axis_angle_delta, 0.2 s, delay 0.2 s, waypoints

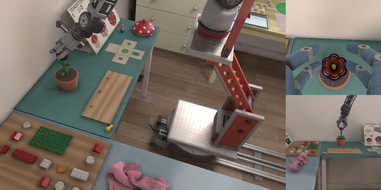R 802 374 238, 70 6 -72, 8 -100 0, 42, tips 18 -29 147, 18 29 146, -18 29 146, -18 -29 147. Camera 236 1086 938, 13 -64 -76, -95 -29 8

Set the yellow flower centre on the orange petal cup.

position: -2.7 0.8 1.1; rotation: -0.04 0.39 0.92 5.5; gripper: 4.3; thumb: 0.0 0.1 0.0; index: 0.0 0.0 0.0; middle: 0.0 0.0 0.0; ring: 0.0 0.0 0.0
